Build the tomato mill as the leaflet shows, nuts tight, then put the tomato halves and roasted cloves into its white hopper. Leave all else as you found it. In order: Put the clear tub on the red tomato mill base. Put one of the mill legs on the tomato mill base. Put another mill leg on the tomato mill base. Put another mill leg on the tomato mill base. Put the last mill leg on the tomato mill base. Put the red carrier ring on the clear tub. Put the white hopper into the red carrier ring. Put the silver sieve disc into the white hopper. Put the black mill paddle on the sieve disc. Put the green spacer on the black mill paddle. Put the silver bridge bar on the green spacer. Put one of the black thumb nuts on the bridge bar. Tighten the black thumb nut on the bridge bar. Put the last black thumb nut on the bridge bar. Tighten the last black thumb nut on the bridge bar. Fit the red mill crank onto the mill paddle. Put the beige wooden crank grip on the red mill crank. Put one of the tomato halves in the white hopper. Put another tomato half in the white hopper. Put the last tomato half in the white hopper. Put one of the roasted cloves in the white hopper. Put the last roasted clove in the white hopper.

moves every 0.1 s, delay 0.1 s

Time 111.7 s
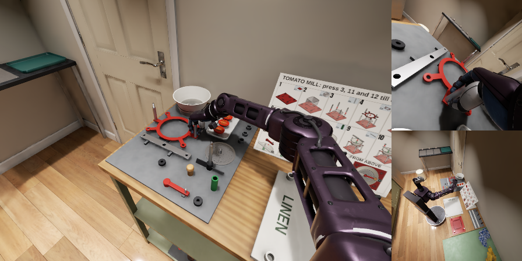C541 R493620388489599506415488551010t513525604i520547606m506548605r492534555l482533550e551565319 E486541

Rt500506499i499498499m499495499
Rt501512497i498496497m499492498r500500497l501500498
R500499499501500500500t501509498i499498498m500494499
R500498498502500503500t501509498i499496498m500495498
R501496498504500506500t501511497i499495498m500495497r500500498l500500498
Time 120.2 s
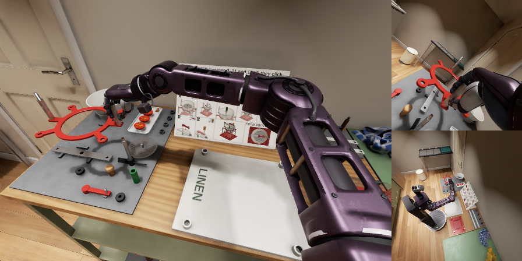C541 R435574352460592507411460519008t512526604i520546605m506546605r491536547l482535543e535546321 E486541

R468498494501496502500e467504500 B491490478
R468499494500496502500e467502498 B491491478
R470499494500496502500t502519493m498488492e468505497 B491491479
R472498493501496501500e469507496 B492492481
R474498494501497501500 B493492482
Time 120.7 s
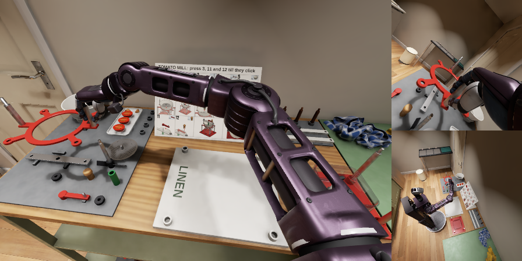C541 R417574350460591504409460511008t512526604i520546605m506546605r491536547l482535543e516549319 E486541

R475499494500497502500 B493493483
R477499494500497502500 B494493484
R480498494501497501500 B494494486
R482498494501498501500 B495494487
R484498494500498501500 B495495488
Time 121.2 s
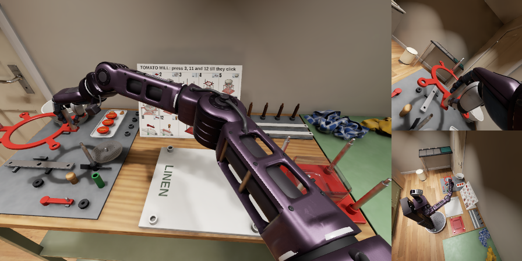C541 R405574347460592502409460506008t513526604i520546605m506546605r491536547l482535543e502551315 E486541

R486498495 B496496490
R488499496500499502500 B497497492
R491499496 B498497494
R494498497500499501500 B498498495
R497498498
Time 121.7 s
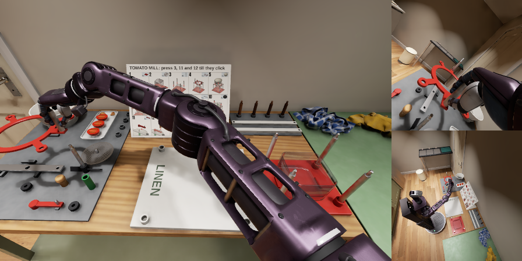C541 R399574345459591500409459504008t513526604i520546605m506546605r491536547l482535543e494552311 E486541

R498498498 B499499499
hold
hold
hold
R500498499
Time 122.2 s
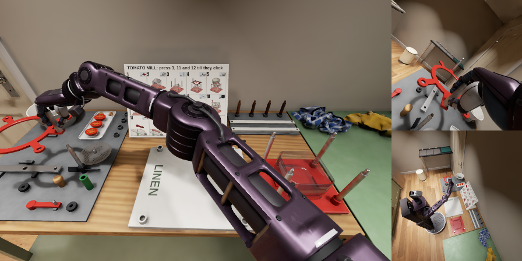C541 R398574345460592500409460504008t513526604i520546605m506546605r491536547l482535543e492552311 E486541

hold
hold
hold
R502498498
R503498498
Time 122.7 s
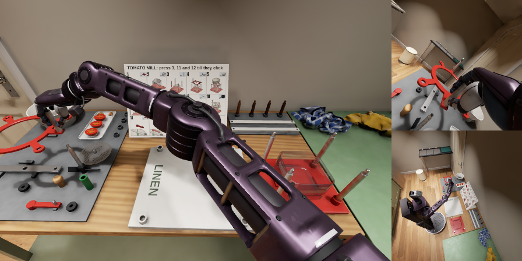C541 R398574345460592500409460504008t513526604i520546605m506546605r491536547l482535543e493552311 E486541

R504498499
R506499499e509496505
R508499498e513496507
R511498498
R513498498
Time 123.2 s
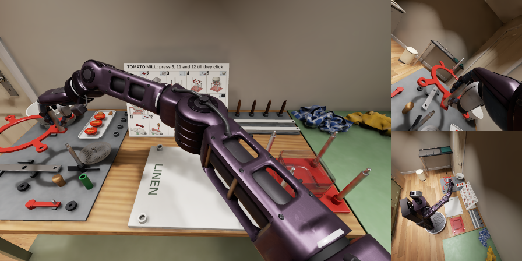C541 R401573345460592500409460504008t513526604i520546605m506546604r491536547l482535543e498549314 E486541

R515499498
R517498498
R520498498
R522499497
R524499497
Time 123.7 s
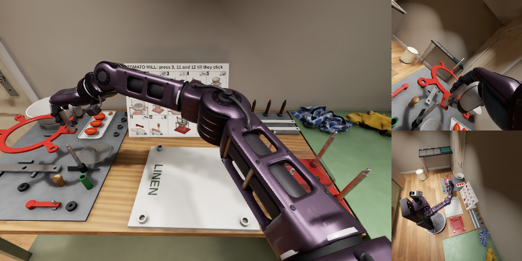C541 R410573344460591501409460504008t513526604i520546605m506546604r491536547l482535543e511549318 E486541

R526498497
R528498497
R530498497500500501500
R533498497
R535498497
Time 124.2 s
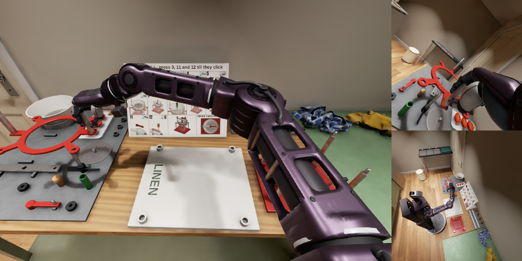C541 R425574343459591501409459504008t513526604i520546605m506546604r491536547l482535543e528549321 E486541

R537498497500500501500
R539499496
R541499496
R542499496
R543500496e540501491
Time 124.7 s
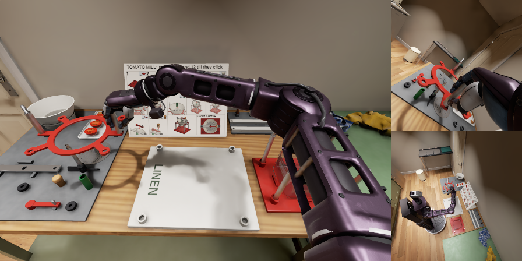C541 R443573342459591501409459504008t513526604i520546605m506546604r491536547l482535543e544550320 E486541

R542500496e539503489
R541499496500500501500
R539500497t500520493m498489493
R537500497
R534499497
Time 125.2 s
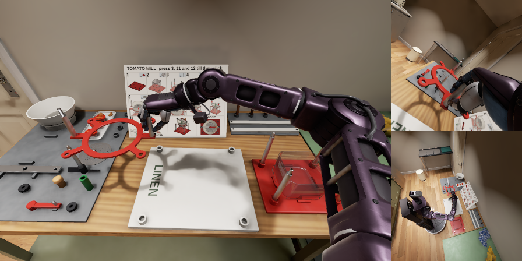C541 R466575341459591502409459504008t513526604i520546605m506546604r491536547l482535543e564553315 E486541

R532499497m500490495
R530499497
R528500497e522501486
R526500497
R524499497500501501500
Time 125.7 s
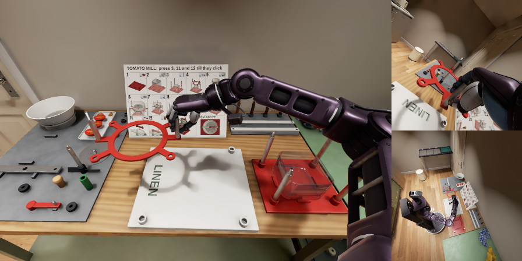C541 R484575340459591501409459504007t513526604i520547605m505545604r491536547l482535543e579555305 E486541

R521499498
R519499498
R516499498
R514500497
R512499498
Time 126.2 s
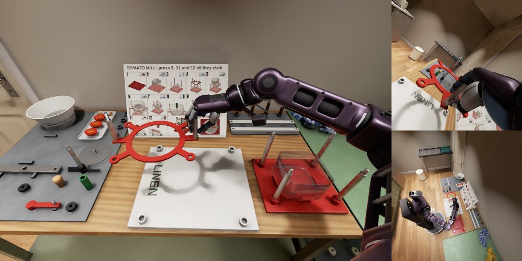C541 R495576340459591502409459505007t513526604i520547605m505545604r491536547l482535543e586556300 E486541

R510499498
R507499498
R505499498
R503499499
R502499499
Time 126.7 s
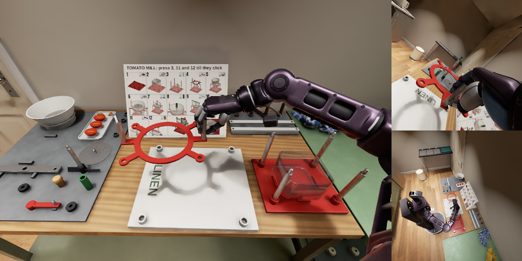C541 R500576339459591502409459505007t512526604i520547605m505545604r491536547l482535543e588557297 E486541

hold
hold
hold
hold
R498498499
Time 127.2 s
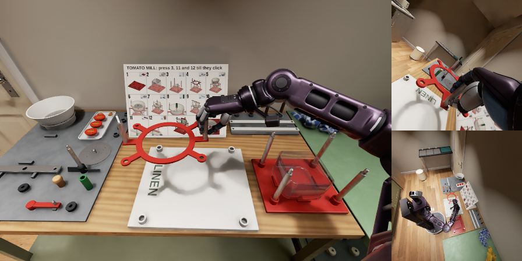C541 R500576340459591502409459505007t512526604i520547605m505545604r491536547l482535543e588557297 E486541

R497498499 B499499500
R497499499 B499498500
R497499499 B498497500
R496498500 B498496500
R495498500 B497496500
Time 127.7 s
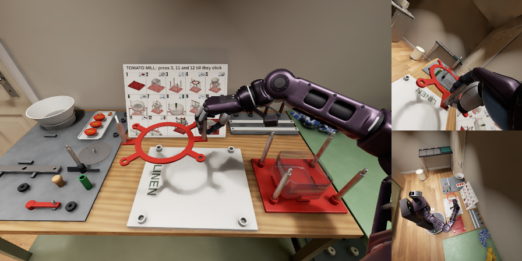C541 R499576340459591502409459505007t512526604i520547605m505545604r491536547l482535543e587557298 E486541

R494498500 B497495500
R492499500 B497495500
R492498501 B497494500
R492498502 B496493500
R491498501 B495492500
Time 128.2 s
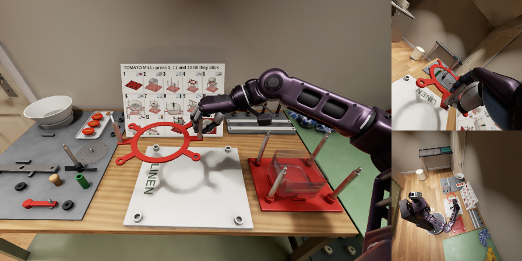C541 R496576341459591502409459505007t512526604i520547605m505545604r491536547l482535543e585557300 E486541

R491498500 B495492500
R490498501 B495492500
R489498502 B495491500
R489499502 B495491500
R489498502 B494490500
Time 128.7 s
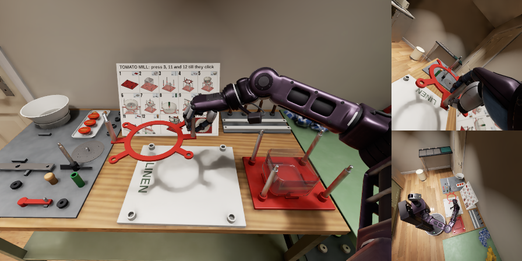C541 R491576342459591502409459505007t512526604i520547605m505545604r491536547l482535543e582557304 E486541

R487498502e492495507 B493489500
R487498502e491496507 B493489500
R487498501 B493489500
R485499502 B493488500
R485498503 B493488500
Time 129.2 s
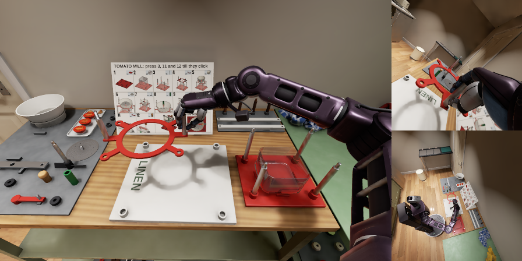C541 R484576344459591501409459505007t512526604i520547605m505545604r491536547l482535543e577555308 E486541

R486498503 B492487500
R485498503 B492487500
R484498502 B492486500
R484498503 B492486500
R484499504 B492486500
